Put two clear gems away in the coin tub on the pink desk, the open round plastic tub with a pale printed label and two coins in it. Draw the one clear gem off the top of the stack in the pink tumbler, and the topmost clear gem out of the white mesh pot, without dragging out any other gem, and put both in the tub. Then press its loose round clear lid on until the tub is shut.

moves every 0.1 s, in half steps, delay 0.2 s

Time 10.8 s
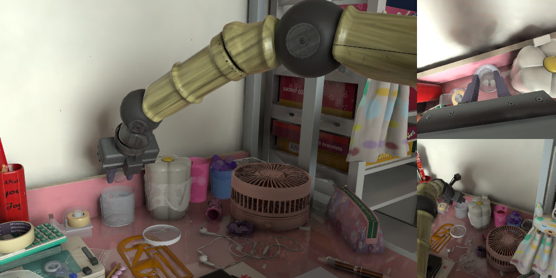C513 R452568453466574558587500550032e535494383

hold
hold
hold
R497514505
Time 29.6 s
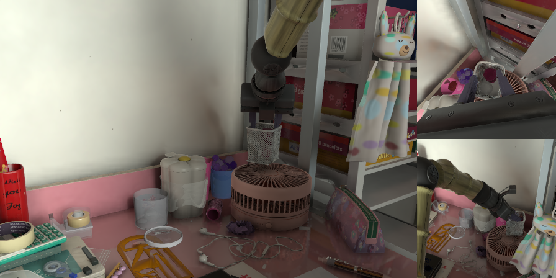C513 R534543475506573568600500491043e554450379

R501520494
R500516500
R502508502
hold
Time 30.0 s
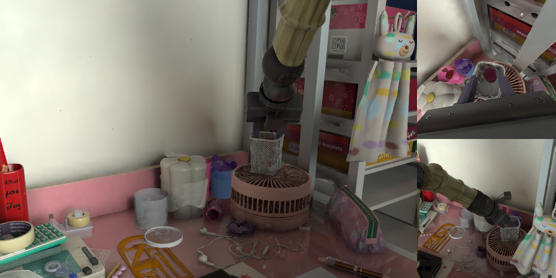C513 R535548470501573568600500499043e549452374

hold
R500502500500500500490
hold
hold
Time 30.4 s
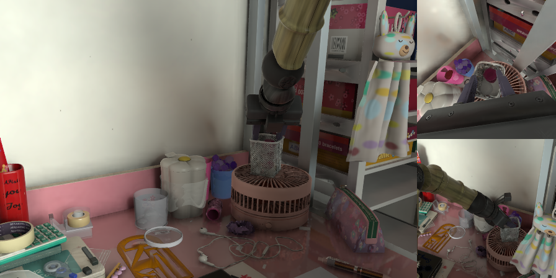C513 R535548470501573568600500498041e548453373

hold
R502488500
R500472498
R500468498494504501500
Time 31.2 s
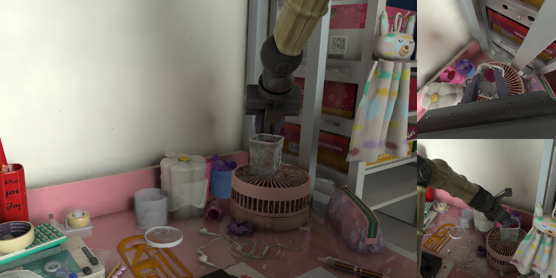C513 R535543470504578563600500493033e561445383

R499498494468518504500
R499500494469518506500
R499500494471518506500
R499500494471518508500
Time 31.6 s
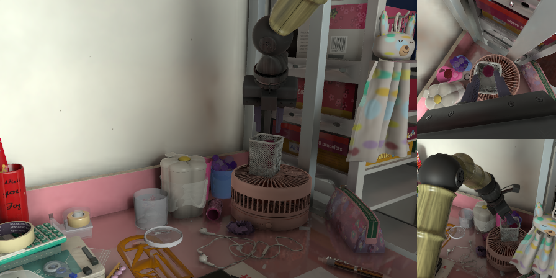C513 R535542469509590542598500479033e571446395

R497500494471520508500
R497498496471520510500
R497498494471518512500
R497498496473516512500
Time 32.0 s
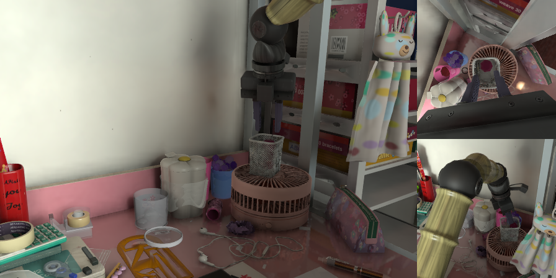C513 R535542468508598520594500466033e576451403

R497498496477514509500
R498498498485510506500
R500500498492506503500
hold
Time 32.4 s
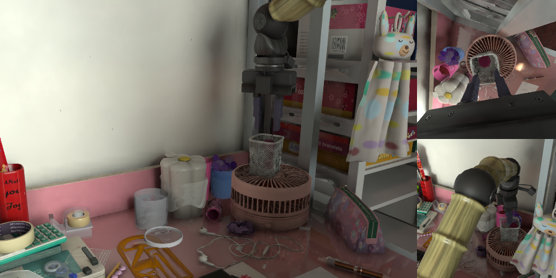C513 R535542467501600502589500455033e579456409

hold
hold
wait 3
R495508493500500500505
R492518487
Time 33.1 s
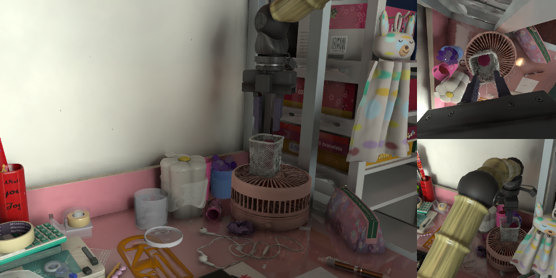C513 R535542467500600500589500454033e580456409

R492522489
R497520496
R502516500
R502512500
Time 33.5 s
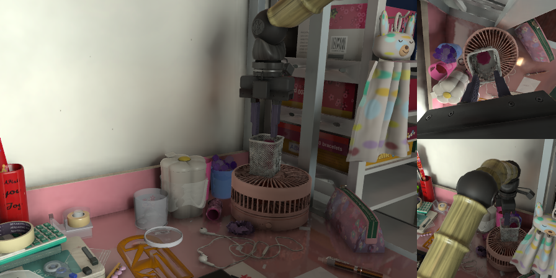C513 R533546465500600500589500454038e578457409

R500512500
R500514500
R500514500
R500510500
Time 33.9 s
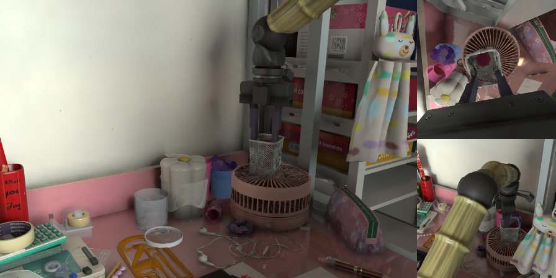C513 R533549465500600500589500454038e578458409

R500506500
hold
R500502500500500500497
hold
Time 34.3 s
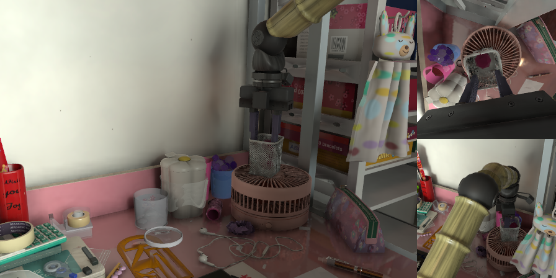C513 R533551465500600500589500454038e578459410

R500500498500500500497
hold
R500498500500500500497
hold
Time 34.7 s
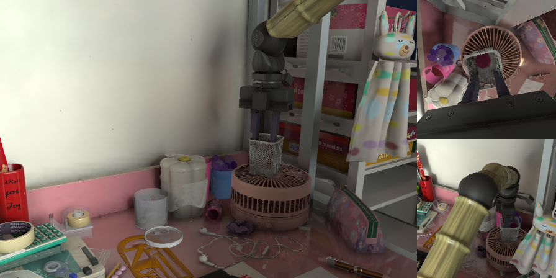C513 R533551465500600500589500454032e578459410

hold
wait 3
R500500500500500500509
hold
hold
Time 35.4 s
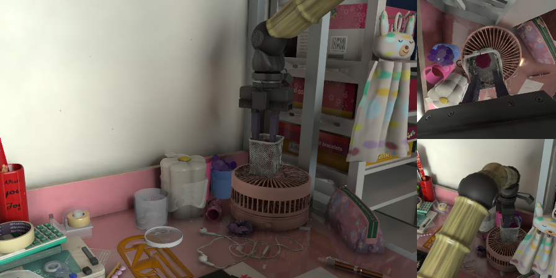C513 R533551465500600500589500454030e578459410

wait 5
R500502498
R500506498
R500510498
R500510500
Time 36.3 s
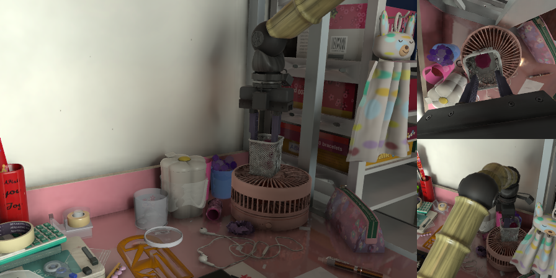C513 R533552465500600500589500454038e577459410

R500506500
R500504500
R500504500
hold
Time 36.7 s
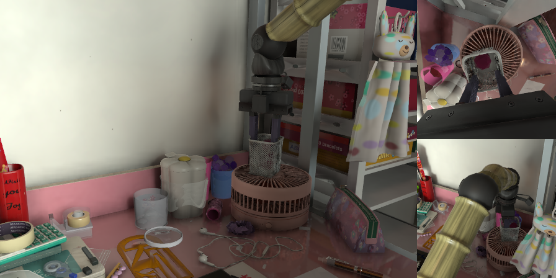C513 R533553465500600500589500454037e577460410

hold
hold
R500502500500500500496
hold
R502500500500500500496
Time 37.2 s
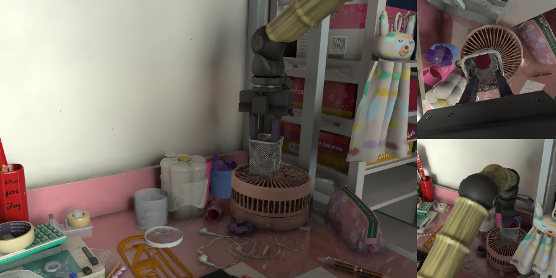C513 R533553465500600500589500454034e577460410

hold
R500500500500500500496
hold
R500500500500500500506
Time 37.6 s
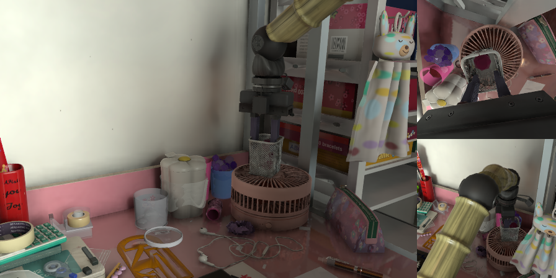C513 R533553465500600500589500454033e577460410

hold
hold
hold
hold
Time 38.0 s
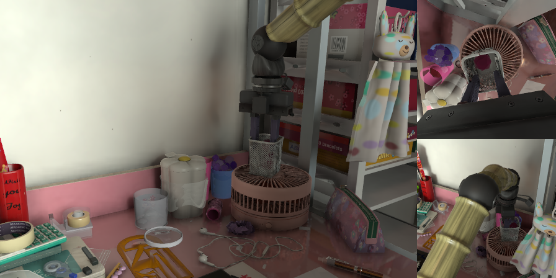C513 R533553465500600500589500454032e577460410

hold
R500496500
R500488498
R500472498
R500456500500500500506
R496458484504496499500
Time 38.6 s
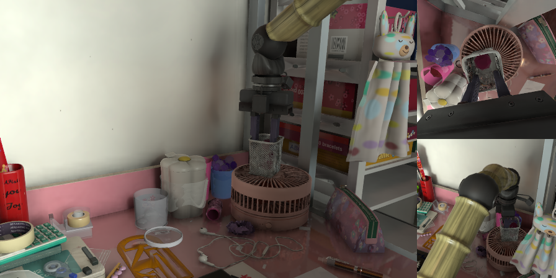C513 R533552465500600500589500454031e578459410

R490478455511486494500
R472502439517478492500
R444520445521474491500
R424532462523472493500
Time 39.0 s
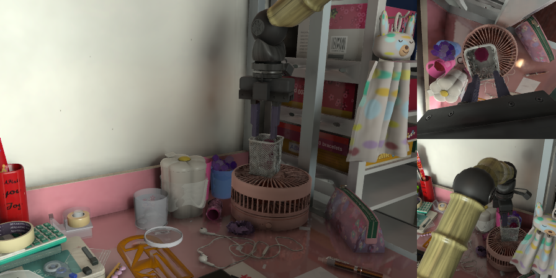C513 R531545459502600505592500460031e575451402

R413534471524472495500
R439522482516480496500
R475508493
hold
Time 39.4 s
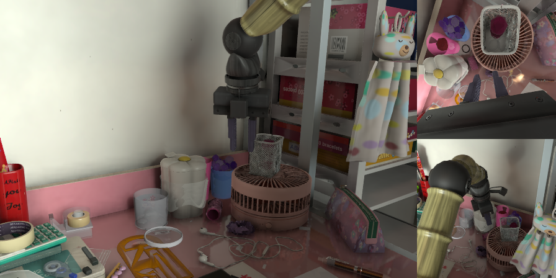C513 R515552451505598522598500479027e562454394

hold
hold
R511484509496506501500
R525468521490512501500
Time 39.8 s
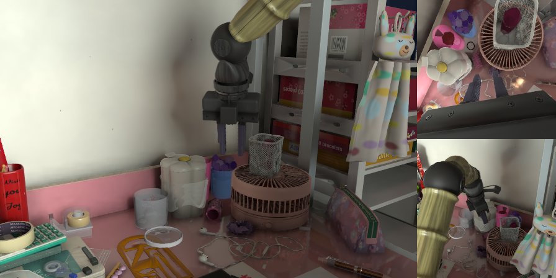C513 R514552451505597523598500480027e562454394

R541456535486516504500
R552454541483522506500
R557466545481524507500
R557482547483522506506
